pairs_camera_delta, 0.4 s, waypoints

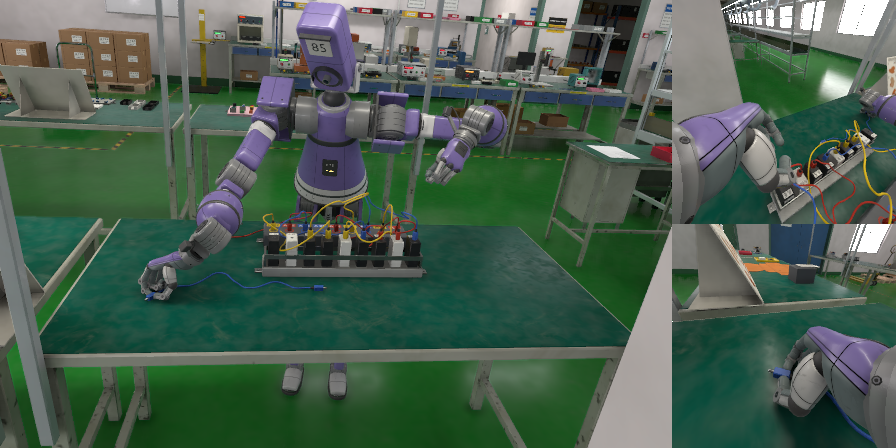R -453 186 1222, -29 96 -3, -88 -25 41, 1, tips 18 34 105, 19 58 107, 7 44 72, -10 40 64. L 242 -116 1330, -62 68 39, 13 -41 90, 9, tips 17 -30 107, 18 -64 108, 6 -43 74, -10 -40 66. Base. Camera 692, 7 -91 -40

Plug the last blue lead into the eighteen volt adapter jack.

R: position x=+0 y=+0 z=+0 grip=-1 thumb thumb_x=+0 thumb_y=+5 thumb_z=-3 index index_x=+1 index_y=-7 index_z=-4 middle middle_x=+0 middle_y=+0 middle_z=-4 ring ring_x=+0 ring_y=+0 ring_z=-3 | L: position x=+0 y=+0 z=+0 grip=+1 thumb thumb_x=+0 thumb_y=+0 thumb_z=+0 index index_x=+0 index_y=+0 index_z=+0 middle middle_x=+0 middle_y=+0 middle_z=+0 ring ring_x=+0 ring_y=+0 ring_z=+0 | base forward=+0 left=+0 turn_left=+0.0
